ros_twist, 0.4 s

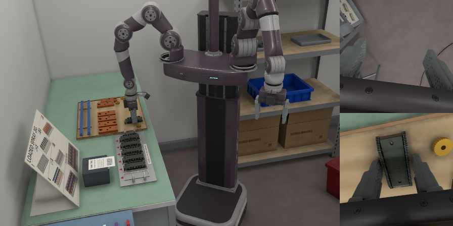R 160 -392 29, 0 1 -100, 81 59 0, 50. L 375 383 293, 0 0 -100, 0 100 0, 94. Base. Camera 1686 585 1031, -79 -39 -48, -42 91 -5

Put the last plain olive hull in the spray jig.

right_twist: {linear: {x: 0.001, y: 0.001, z: 0.001}, angular: {x: 0.00, y: 0.01, z: -0.01}}
right_gripper: {position: 0.035}
left_twist: {linear: {x: 0.000, y: 0.000, z: 0.000}, angular: {x: 0.00, y: 0.00, z: 0.00}}
left_gripper: {position: 0.094}
cmd_vel: {linear: {x: 0.000, y: 0.000}, angular: {z: 0.000}}
